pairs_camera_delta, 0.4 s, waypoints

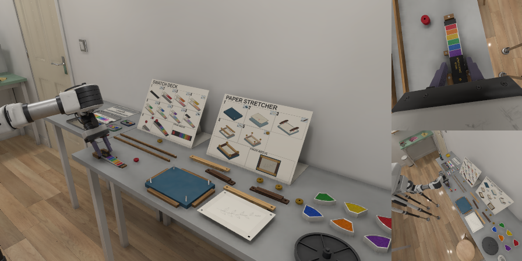R -430 100 1404, 46 89 -1, -65 33 -69, 46. Base. Camera 680, -3 -91 -41

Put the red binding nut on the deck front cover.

position x=+19 y=-33 z=-26 rotation rx=+2.3 ry=-8.2 rz=+0.3 grip=-4 | base forward=+0 left=+0 turn_left=+0.0
